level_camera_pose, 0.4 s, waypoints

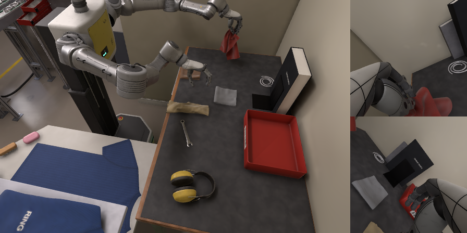R 125 720 795, 23 93 -27, 97 -25 -3, 55, tips 13 16 133, 25 86 136, 7 86 135, -11 86 132. L 366 665 1204, 16 99 0, -98 16 -12, 0, tips 18 -48 132, 24 -61 135, 6 -59 134, -11 -57 131. Base. Camera 1820, -1 78 62, 100 1 0
R531680449523593473597475497055t500500500i500500500m500500500r500500500 L591666551516599500402516488000t500500500i500500500m500500500r500500500 B500500500

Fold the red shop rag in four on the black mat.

Ri500499500 L588652545517599497402517495001t501486494i498511496m500504498
